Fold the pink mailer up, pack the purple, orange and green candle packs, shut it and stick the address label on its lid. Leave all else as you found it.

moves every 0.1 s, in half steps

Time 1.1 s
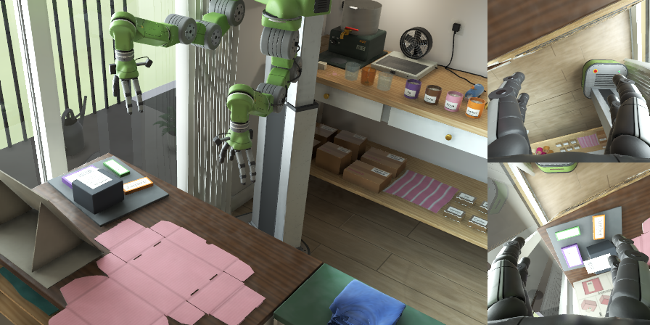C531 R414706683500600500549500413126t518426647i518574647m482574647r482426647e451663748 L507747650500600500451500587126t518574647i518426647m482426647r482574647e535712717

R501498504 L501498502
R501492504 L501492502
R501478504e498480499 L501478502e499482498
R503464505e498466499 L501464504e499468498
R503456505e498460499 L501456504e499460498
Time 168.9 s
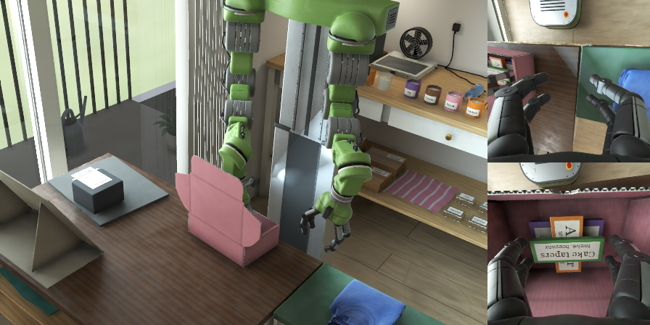C531 R506762591500600500574500432123t518430647i518569647m482569647r482431647e507706668 L565740556480597516577526441060t518538646i518462647m482463647r482537646e583695622

R499494504
R499482504
R501468504
R504448507
R508432510
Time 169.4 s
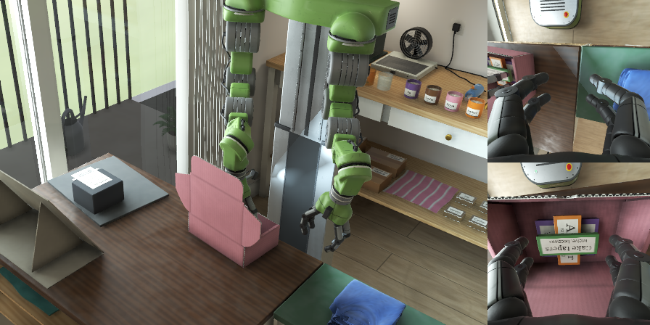C531 R506753592500600500574500432122t518431647i518569647m482569647r482431647e507704668 L565741556480597516577526441060t518538646i518462647m482463647r482537646e583695622

R508434510
R508452510
R504474507
hold
R499498502
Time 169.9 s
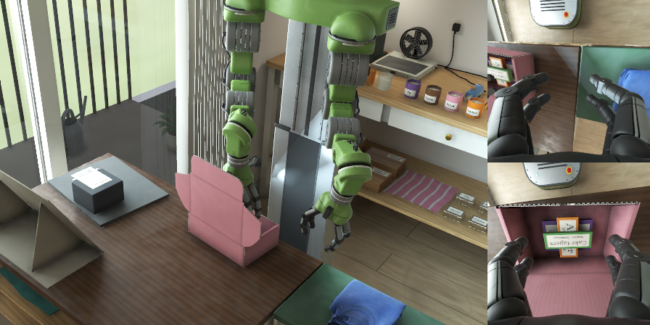C531 R507745593500600500574500432122t518431647i518569647m482569647r482431647e507699669 L565741556480597516577526441060t518538646i518462647m482463647r482537646e583695622

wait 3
R499498504
R498498506
hold
hold
R499498502
hold
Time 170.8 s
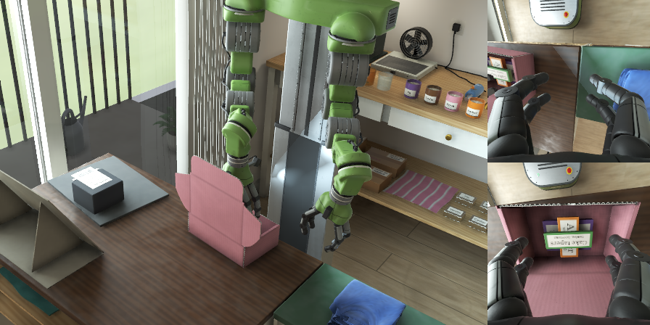C531 R507745593500600500574500432122t518431647i518569647m482569647r482431647e507699669 L565741556480597516577526441060t518538646i518462647m482463647r482537646e583695622

B499502499
B494510497
B487522494
R508498502499500502500 B480534492
R515496500 B475544490
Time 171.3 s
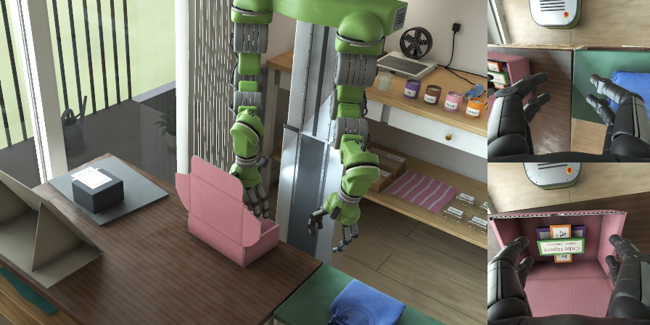C531 R516745593501600500572499431122t518431647i518569647m482569647r482431647e516699668 L573740555481597516576525440060t518538646i518462647m482463647r482537646e591695621

B471551488
B469554486
B469555486
B470553486
B473548488
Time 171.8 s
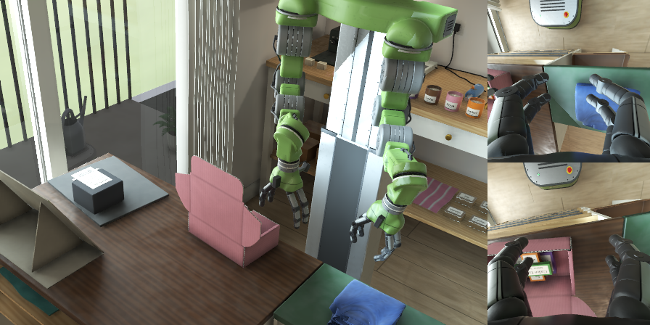C531 R544745589500600500569500428122t518431647i518569647m482569647r482431647e546699665 L600741549481597517572526436060t518538646i518462647m482463647r482537646e619695614

B477540490
B483530492
B489519495
hold
hold
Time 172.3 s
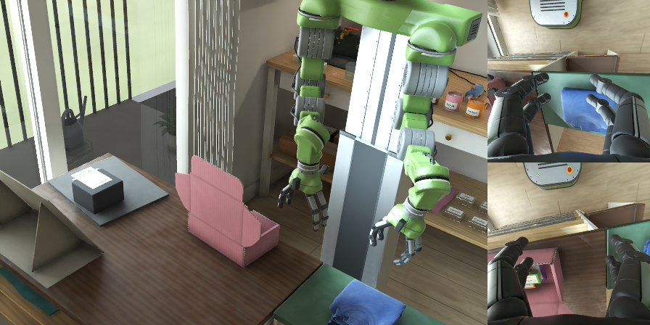C531 R555745588499600500568500426122t518431647i518569647m482569647r482431647e561699663 L610740546481597518571526435060t518538646i518462647m482463647r482537646e633695610

hold
hold
hold
hold
hold
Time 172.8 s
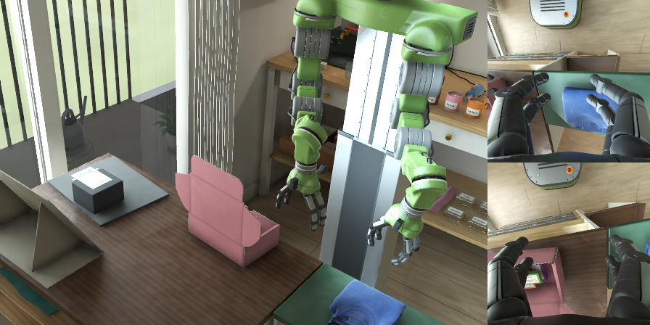C531 R554745588500600500568500426122t518431647i518569647m482569647r482431647e561699663 L609741546481597518571526435060t518538646i518462647m482463647r482537646e633695610

hold
hold
R495498505m500501500 L495498505i500501500m500501500r500499500
R482492512498494499500t500506500i500495500m500495500r500506500 L486494506499504504500t500494500i500505500m500505500r500495500
R465484522496486501500t500512500i500489500m500489500r500512500e494500507 L475492510498510508500t500490500e496510501
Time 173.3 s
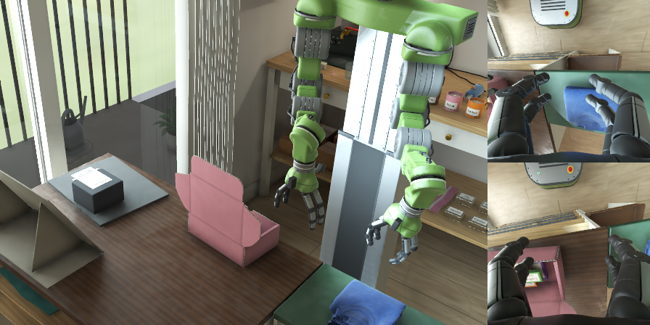C531 R552744589500600499570499428116t518435647i518566647m482567647r482435647e561699664 L607740547480596518569527433055t518535646i518464647m482465647r482535647e633695610

R439474535492476500500i500489500r500511500 L454486516496518514500t500495500i500505500m500505500r500495500
R412464548488468499500t500508500i500490500m500490500r500511500 L433482523495524517500t500495500i500505500m500505500r500495500
R393456556485464500500t500504500i500489500m500490500r500511500 L418478525494530521500i500505500m500505500r500495500
R388456561485462500500t500504500i500489500m500490500r500511500 L412478526492530523500t500496499i500505499m500505499r500495499
R386456560487460501500t500505500i500489500m500490500r500511500 L412478526493530525500t500489497i500515496m500515496r500486496
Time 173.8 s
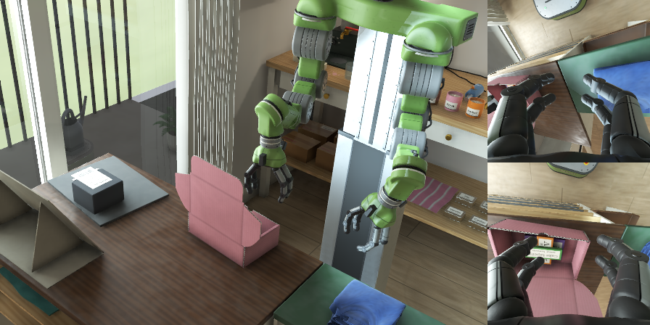C531 R527734601503599487588491453087t518446647i518549647m482551647r482452647e554700674 L588735552468593518546532418040t518528646i518472646m482472646r482528646e630697611

R387456558487460501500t500507500i500489500m500490500r500512500 L415480524493532525500t500498500i500503499m500504499r500497499
R387456558487460501500t500508500i500489500m500490500r500512500 L415480524493532525500t500502501i500498501m500498501r500502501
R387454558485460500500t500508500i500489500m500489500r500512500 L415480524494532523500
R387456558485460500500t500508500i500488500m500489500r500511500 L416478525494530523500
R387456558485460502500t500508500i500495500m500488500r500505500 L415478524493530525500
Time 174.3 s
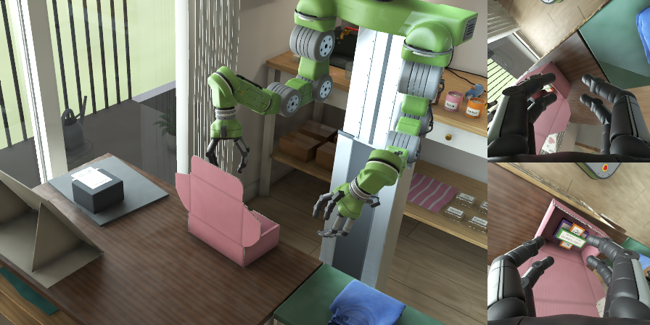C531 R497722615510597476599487490059t518458647i518533647m482535647r482469647e542696679 L565730558456586524514533407039t518527646i518472647m482473647r482528646e624699609

R390456555485460502500t500510500i500494500m500495500r500505500 L415478524493530525500
R396458548487460503500t500512500i500496500m500494500 L415480522493532525500
R409466529487460503500t500504499i500492498m500493498r500507498 L422480512493532525500
R426476507485458502500t500512497i500479494m500478494r500520494e433456488 L430484497493534527500
R443484480484458500500t500503500i500499500m500499500r500499500e439458481 L442488478492536529500
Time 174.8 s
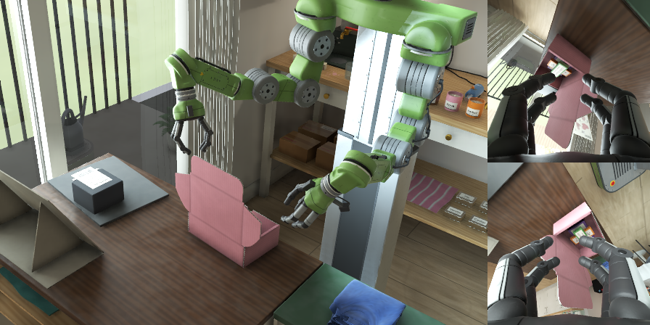C531 R473714622521593469595488529031t518473645i518519644m482519644r482481644e524685679 L543725561447577534478527406039t518527646i518472647m482472647r482528646e616700603

R456490463483458502500t500508499i500493499m500493499r500506499 L452492462492538529500
R462494456483456502500t500498502i500510503m500510503r500490503 L457494453492538531500
R463492455483456502500t500498501i500507501m500507501 L460492450492538531500
R464492457483460502500 L461494452492538531500
R467494460485462502500 L465492455493534527500
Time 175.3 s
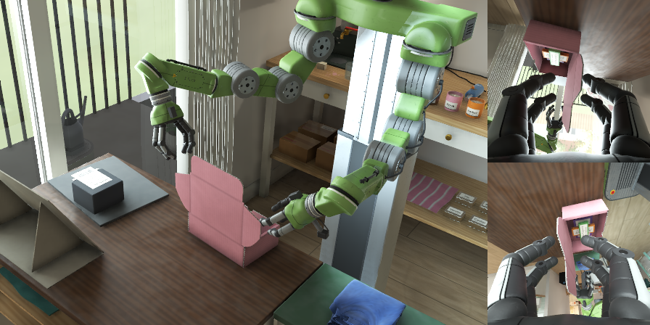C531 R463712612534588467578493562038t518472647i518526646m482527647r482474647e507676671 L532724550443566549444512418039t518527646i518472647m482472647r482528646e607695586

R475496470489472503500r500498500 L474494466492526521500
R487496480491482502500r500499500e474476480 L485494477494516515500
R498498491496492501500 L496496491
Re495492495 L502496499497500503500e496504493
R506498502499500502500
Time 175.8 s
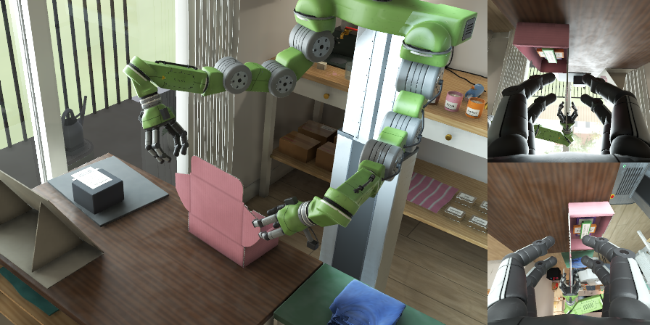C531 R459712607539586467568498574040t518472647i518528646m482528647r482472647e501671667 L528723545443562554432502426039t518527646i518472647m482472647r482528646e603690578

L503498503500500500500
hold
L502500501
hold
hold
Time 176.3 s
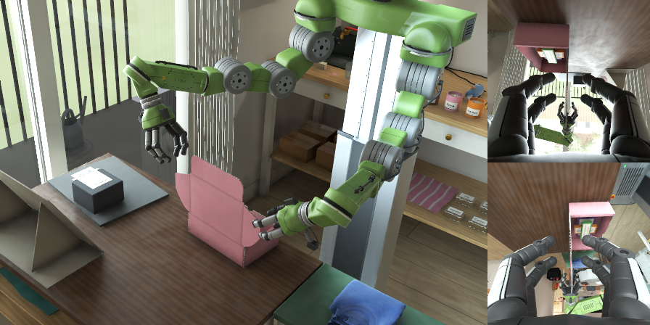C531 R459712607538586467568498574040t518472647i518528646m482528647r482472647e501671666 L527723544443562554432502426039t518527646i518472647m482472647r482528646e603690577

R508498502
R510498503 L505496504
R508498502
L504498501
hold
hold
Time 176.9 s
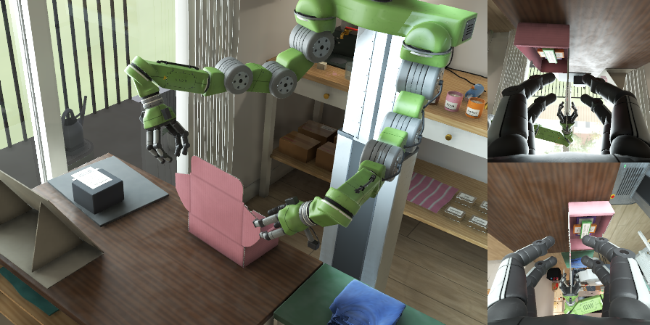C531 R460712607538586467568498574040t518472647i518528646m482528647r482472647e502671667 L528723544443562554432502426039t518527646i518472647m482472647r482528646e603690577

R508506500 L498504508
R514516495 L492512514
R520532489498502501500 L485524525498498501500
R525542484 L477530531
R528548483 L474534534
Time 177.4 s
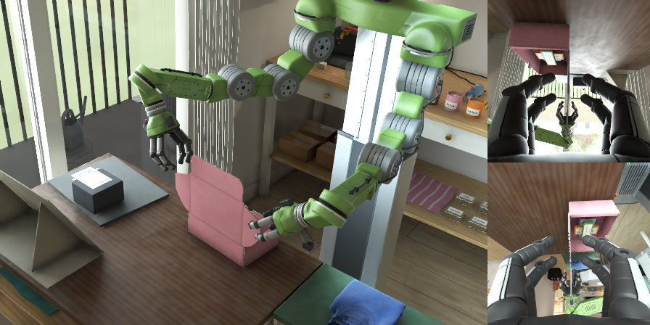C531 R463718604537586466568499573040t518472647i518528646m482528647r482472647e504678666 L524728548442562553433501426039t518527646i518472647m482472647r482528646e602695581

R528544483499500502500 L475530532499500502500
R522538487 L480528526
R517530490e511516497 L484520521
R512518493e507506498 L490510514
R507508498t500503500i500498500m500497500r500503500e501506496 L495504509t500498500i500503500m500503500r500498500e496498501
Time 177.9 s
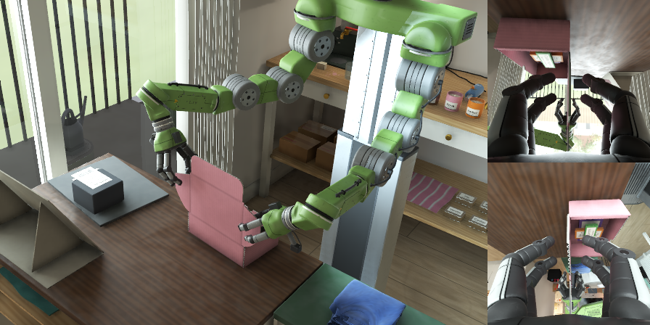C531 R468727600537587466568500573040t518472647i518528646m482528647r482472647e508685665 L519734554442562553433501426039t518527646i518472647m482472647r482528646e600699584

R504502501t500506500i500495500m500495500r500505500e499506498 Lt500496500i500505500m500505500r500495500
Rm500495500r500505500e499498498 L501498502t500496500m500505500
Rt500506500i500495500m500495500r500505500 Lt500496500i500505500m500505500r500495500
Rt500506500i500495500m500495500r500505500 Lt500496500i500505500m500505500r500495500
Rt500506500m500495500r500505500 Lt500496500i500505500m500505500
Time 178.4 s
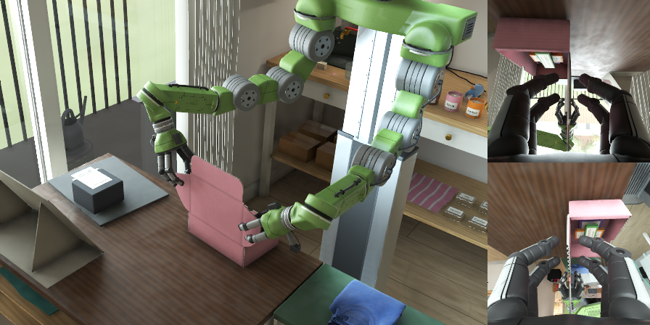C531 R468728600537587466568500573026t518480647i518522646m482522647r482479647e508685665 L518735554442562553433500426028t518522646i518478647m482479647r482522646e600699584

Rt500506500i500495500m500495500r500505500 Lt500496500i500505500m500505500r500496500
Rt500506500i500495500m500495500r500505500 Lt500496500i500505500m500505500r500496500
Rt500506500m500495500r500505500 Lt500496500i500505500m500505500r500496500
Rt500506500i500495500m500495500r500505500 Lt500496500i500505500m500505500r500496500
Rt500506500i500495500m500495500r500505500 Lt500496500i500505500m500505500r500496500
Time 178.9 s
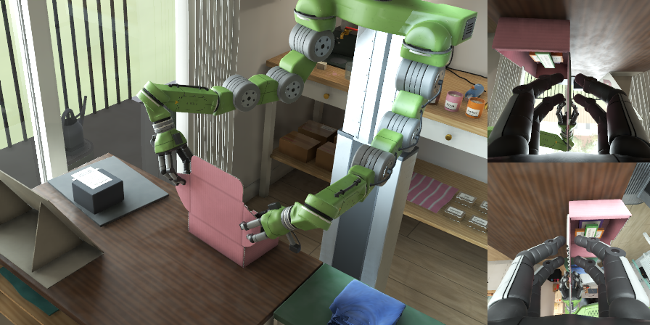C531 R468728600537587466568500573010t518490647i518515646m482515647r482486647e508685665 L518734554442562553433500426014t518516646i518485647m482486647r482516646e600699584

Rt500506500m500495500r500505500 Lt500496500i500505500m500506500r500496500
Ri500495500m500495500r500505500 Lt500496500i500505500m500506500r500495500
Ri500495500m500495500r500505500 Lt500496500i500505500m500506500r500495500
Rt500501500i500495500m500499500r500505500 Lt500496500i500505500m500505500r500495500
Rt500507497i500493497m500492497r500507497 Lt500496500i500505500r500495500
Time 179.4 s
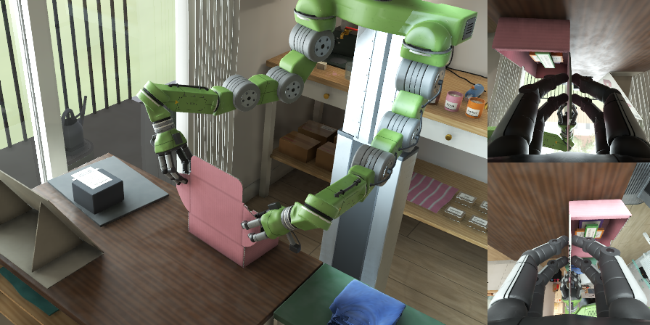C531 R468728600537587466568500573000t518494648i518510647m482510647r482492647e508685665 L518734554442562553433500426002t518510646i518492647m482493647r482510647e600699584

Rt500518490i500478488m500477487r500522487 Lt501500500i500501500m500503499r500499500
Rt500528482i500465476m500464476r500534476 Lt500490495i500516491m500518490r500484492
Rt500529480i500462472m500461472r500536473 Lt500479488i500531480m500532479r500470481
Ri500462473m500462473 Lt500472482i500539470m500540469r500461471
Rr500535474 Li500537472m500539470r500462472
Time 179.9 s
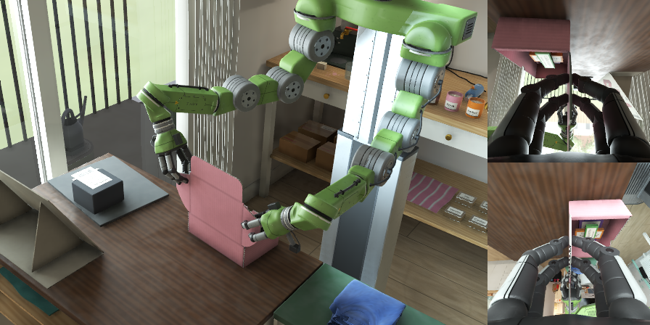C531 R468728600537587466568500573000t518496646i518509646m482507646r482495645e508686665 L518735555442562553433501426000t518508646i518495646m482495646r482508646e600699585

Lt500474483m500538471r500462473
hold
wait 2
R503498503500502500500
R505498505498508499500 L504498501499496502500
R508498508498520501500 L507498506498486501500
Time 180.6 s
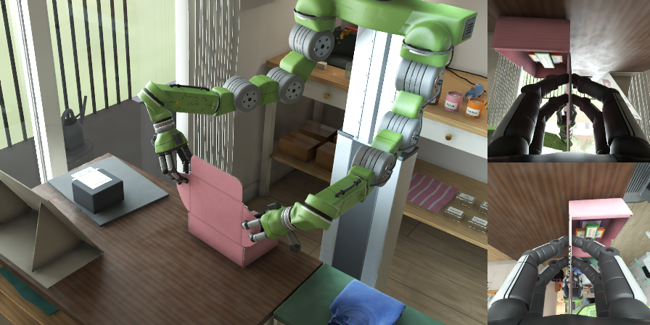C531 R468728600536586465570500572000t518496646i518509646m482507646r482495645e509686666 L518735554441561553434500425000t518507645i518495646m482495646r482508646e600699585

R515498512498536501500 L511498511498474501500
R524498519495554503500e524524517 L515500521497456503500e547574569
R530500521491568504500e576576550 L517500528496440505500e533554546
R535502522488576505500 L518502534495430509500
R538504519484578504500 L515504535494424513500
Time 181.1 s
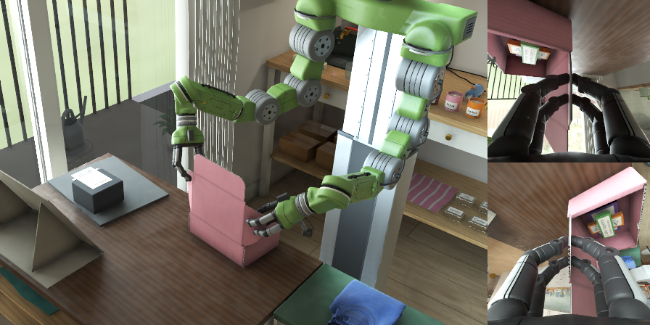C531 R473728604507584447597506522000t518496646i518508646m482507646r482495645e526702677 L521735559421560516477495403000t518507645i518495645m482495646r482507645e614715605

R538506513483576502500 L513506537494424515500
R537508510481576501500 L507508535496426515500
R536510506477574500500 L503510534495426517500
R534510503475572501500 L502510532497428520500
R532512503475566501500r500534476 L500512531496434522500
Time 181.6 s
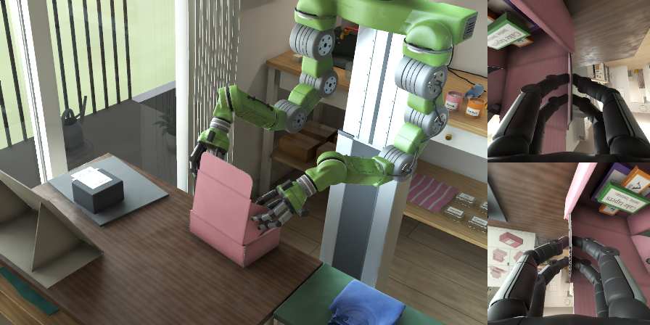C531 R481730607466574442589506455000t518496646i518508645m482508646r482495645e550717690 L522736566422548460542493409000t518508645i518495645m482495646r482507645e631725632

R531514502475562501500 L496512530496436524500
R530518504472552503500 L496514528495440526500
R527522507469538508500 L496516528494444529500
R523526513469522514500 L499518525487458532500
R520530518471508521500 L504522522479476532500i500536474
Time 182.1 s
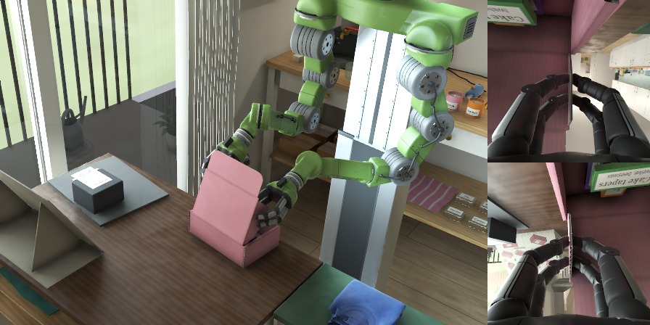C531 R487733609441556442568496427000t518497646i518508645m482508646r482495645e564723703 L523740572439525425578502437000t518508645i518495645m482495646r482507645e635729636

R517534521474498526500 L511524520473492530500
R517534521476494527500 L514528516470502527500
R514530516481494524500 L513526512471506521500
R509522511487494517500 L508520508479506515500
R504514507491496510500e511502513 L505512505488504507500e506516502
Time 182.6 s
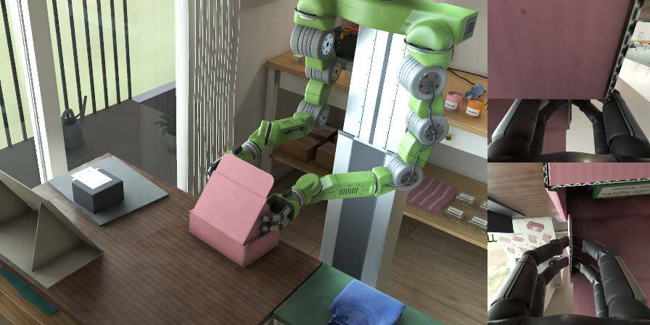C531 R490739613436534432572497431000t518497646i518509646m482507646r482495645e574727718 L525744575436496424576503436000t518507645i518495645m482495646r482508646e640734637

Re507506506 Le504510501
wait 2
Rt500526483i500464475m500464474r500533477
Rt500513493i500481490m500481490r500517491
Rt500499500i500499500m500499500r500501500
Ri500501500m500501500r500499500
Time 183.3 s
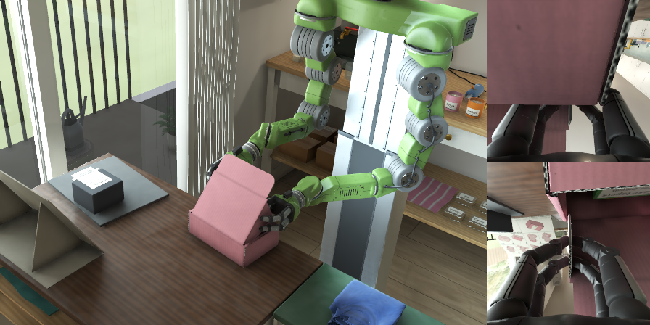C531 R490739613435533431572497431000t518495646i518509646m482508646r482494646e575727719 L525745575435495424576502435000t518507645i518495645m482495646r482507646e641736637

Rt500499500i500502500m500501500r500499500
Rt500499499m500502499r500499499
Rt500498499i500503499m500503499r500498499
Rt500489499i500509500m500510500r500490500
Rt500487500i500509501r500487501
